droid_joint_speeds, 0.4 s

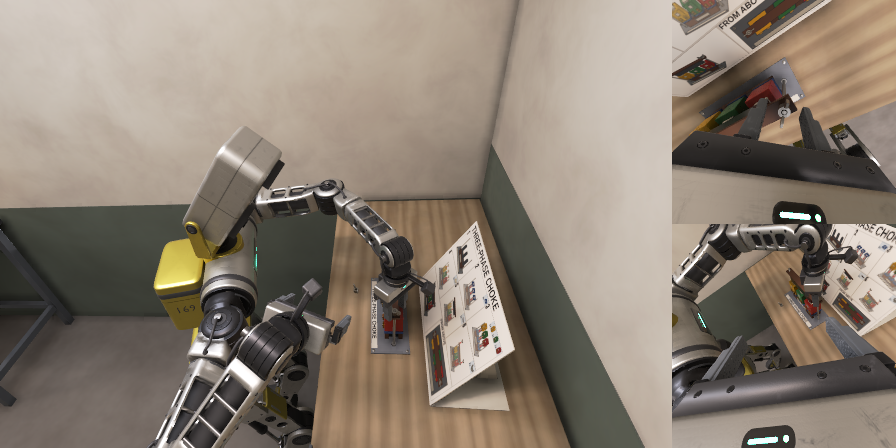R joints 93 109 -45 128 -30 79 -17, 245 -264 394, 38 72 -58, 83 -54 -13, 110. L joints 99 -11 -93 60 -80 90 14, 445 -122 164, 0 0 -100, -84 -55 0, 46. Torso joints 420. Base. Camera 251 -742 988, 8 77 -63, 98 -16 -8

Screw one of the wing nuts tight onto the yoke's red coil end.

[0.00, 0.00, 0.00, 0.00, 0.00, 0.00, 0.00, 0.00, 0.08, 0.00, -0.13, 0.01, 0.14, -0.09, 2.22, 0.58, 0.000, 0.000, 0.000, 0.000]
